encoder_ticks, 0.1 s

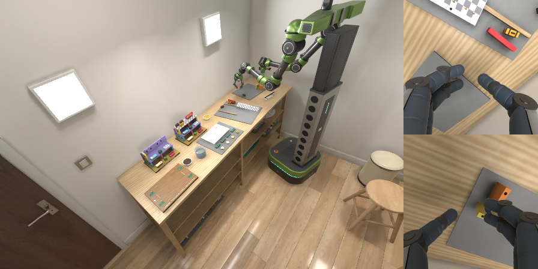R joints -21 26 73 -38 -87 -108, 629 -82 967, 0 0 -100, -60 80 0, 37, tips 0 -28 145, 12 26 147, -12 26 147. L joints 4 16 95 -26 -81 -140, 604 301 1018, 0 0 -100, 69 73 0, 19, tips 0 19 145, 12 -17 147, -12 -17 147. Torso joints 759. Base. Camera -804 1501 2005, 69 -32 -65, -53 -83 -16
1806,2340,2877,1612,1063,824,37,0,-28,145,12,26,147,-12,26,147,2088,2234,3134,1748,1122,455,19,0,19,145,12,-17,147,-12,-17,147,759,0,0,2048

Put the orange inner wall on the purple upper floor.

1802,2344,2870,1607,1045,851,36,0,-28,145,12,26,147,-12,26,147,2085,2234,3134,1747,1121,456,19,0,19,145,12,-17,147,-12,-17,147,759,0,0,2048
